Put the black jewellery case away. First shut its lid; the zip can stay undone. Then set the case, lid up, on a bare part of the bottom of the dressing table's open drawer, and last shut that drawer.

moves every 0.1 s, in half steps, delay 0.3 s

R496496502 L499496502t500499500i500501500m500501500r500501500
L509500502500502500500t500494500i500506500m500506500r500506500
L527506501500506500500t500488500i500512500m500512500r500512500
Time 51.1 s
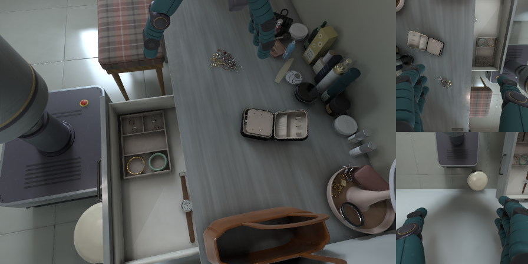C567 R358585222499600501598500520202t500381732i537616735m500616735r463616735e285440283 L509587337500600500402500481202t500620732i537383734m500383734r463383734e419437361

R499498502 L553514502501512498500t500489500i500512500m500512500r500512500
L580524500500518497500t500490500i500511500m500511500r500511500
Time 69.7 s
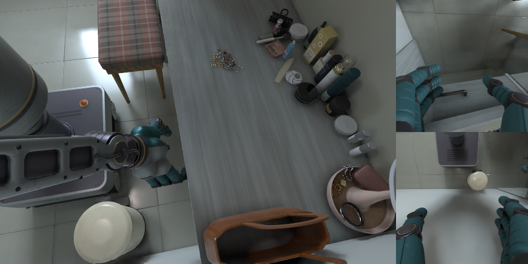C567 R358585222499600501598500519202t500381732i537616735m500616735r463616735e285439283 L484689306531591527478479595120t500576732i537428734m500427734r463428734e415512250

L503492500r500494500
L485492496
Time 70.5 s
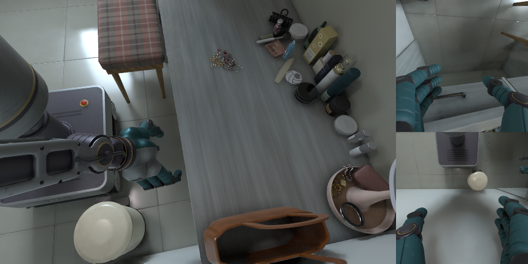C567 R358585222499600501598501520202t500381732i537616735m500616735r463616735e285439283 L475687304532591527475481595120t500576732i537428734m500427734r463424735e407512247

L449464492
R499498502 L467476496
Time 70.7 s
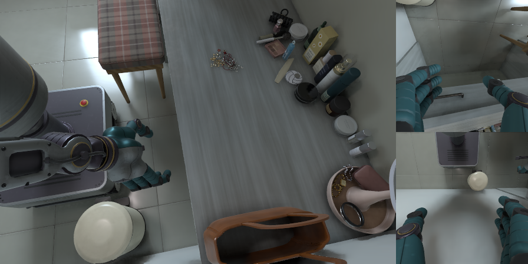C567 R358585222499600501598501519202t500381732i537616735m500616735r463616735e285439283 L466683302533591527474482595120t500576732i537428734m500427734r463426734e397508245

L483488499
hold
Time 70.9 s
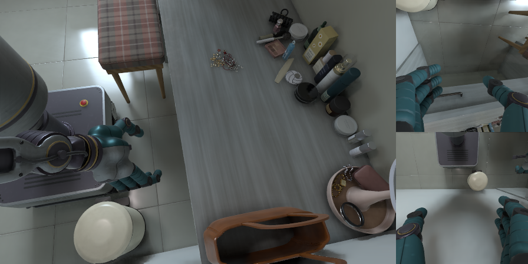C567 R358585222499600501598501519202t500381732i537616735m500616735r463616735e285439283 L460678301533591526474482595120t500576732i537428734m500427734r463427734e390503245

hold
L499496502
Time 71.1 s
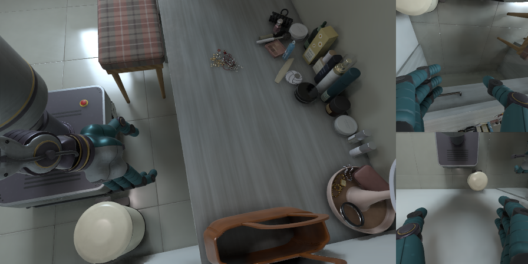C567 R358585222499600501598501519202t500381732i537616735m500616735r463616735e285440283 L457676300533591527474481595120t500576732i537428734m500427734r463427734e386500246

hold
R496496502
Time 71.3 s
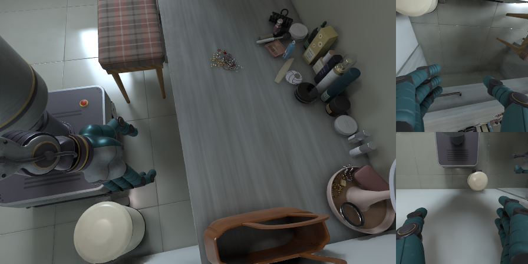C567 R358585222499600501598501519202t500381732i537616735m500616735r463616735e285440283 L457676300532591527474481595120t500576732i537428734m500427734r463427734e386499246

hold
hold
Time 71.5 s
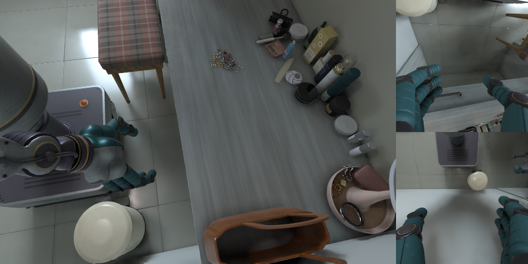C567 R358585222499600501598501519202t500381732i537616735m500616735r463616735e285440283 L457676300532591527474481595120t500576732i537428734m500427734r463427734e387499247

hold
hold
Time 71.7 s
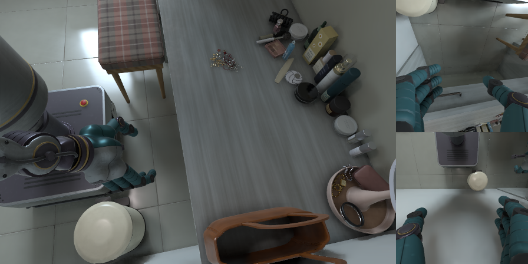C567 R358585222499600501598501520202t500381732i537616735m500616735r463616735e285439283 L457676300532591527474481595120t500576732i537428734m500427734r463427734e387499247

hold
hold
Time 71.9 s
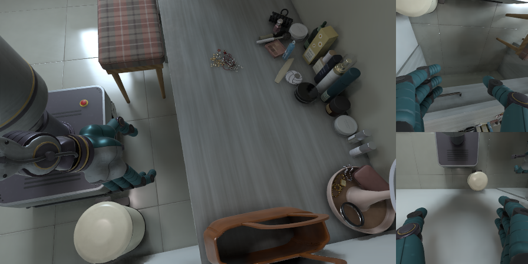C567 R358585222499600501598500520202t500381732i537616735m500616735r463616735e285439283 L457676300532591527474481595120t500576732i537428734m500427734r463427734e387499247

hold
hold
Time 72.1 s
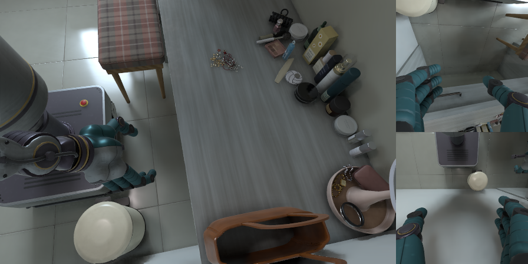C567 R358585222499600501598501519202t500381732i537616735m500616735r463616735e285439283 L457676300532591527474481595120t500576732i537428734m500427734r463427734e388499247

hold
hold
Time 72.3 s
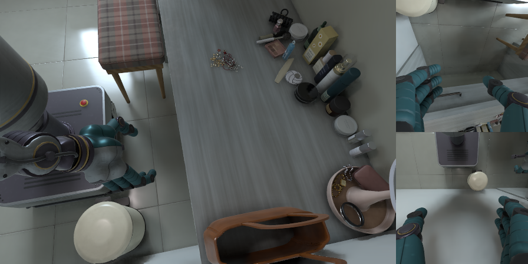C567 R358585222499600501598501519202t500381732i537616735m500616735r463616735e285439283 L457676300532591527474481595120t500576732i537428734m500427734r463427734e388499247

hold
hold
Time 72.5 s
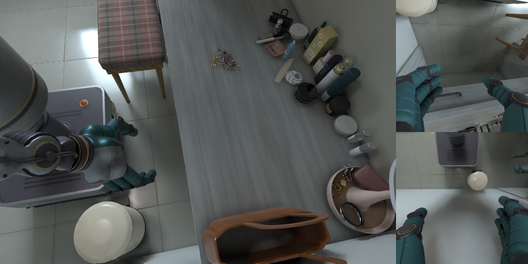C567 R358585222499600501598501519202t500381732i537616735m500616735r463616735e285439283 L457676300532591527474481595120t500576732i537428734m500427734r463427734e388499247

done
